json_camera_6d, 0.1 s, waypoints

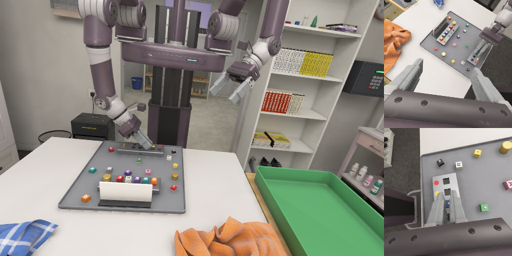R -173 63 793, 57 74 37, 7 40 -91, 12. L 100 -107 658, -68 73 -6, -49 -39 78, 94. Base. Camera 433, 13 -91 -39
{"right": {"position": [-0.173, 0.063, 0.793], "rotation": [0.820, -0.547, -0.170, 0.075, 0.397, -0.915], "gripper": 0.012}, "left": {"position": [0.100, -0.107, 0.658], "rotation": [-0.549, -0.556, -0.624, -0.491, -0.391, 0.779], "gripper": 0.094}, "base": [0.000, 0.000, 0.000]}

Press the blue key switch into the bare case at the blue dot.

{"right": {"position": [-0.173, 0.064, 0.794], "rotation": [0.823, -0.542, -0.170, 0.074, 0.399, -0.914], "gripper": 0.028}, "left": {"position": [0.100, -0.107, 0.658], "rotation": [-0.549, -0.556, -0.624, -0.491, -0.390, 0.779], "gripper": 0.094}, "base": [0.000, 0.000, 0.000]}
